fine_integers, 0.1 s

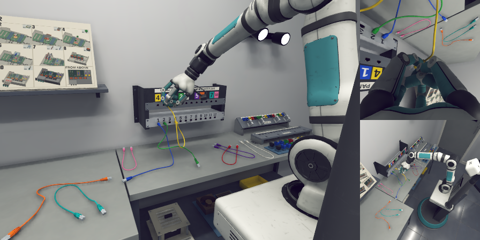R 598 162 1148, 29 51 -81, -14 86 49, 6, tips 0 -2 138, -14 5 115, 6 11 139, -6 17 140, 20 7 90. Base. Camera -142 447 1308, 87 -40 -27, -41 -91 2
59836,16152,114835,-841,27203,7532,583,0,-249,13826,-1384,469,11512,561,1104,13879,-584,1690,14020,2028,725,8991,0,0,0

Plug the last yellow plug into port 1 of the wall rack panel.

60758,16000,114779,-532,26351,9638,0,0,1246,12475,-1855,602,10728,240,211,13287,-405,650,13526,2016,657,9387,2,1,1
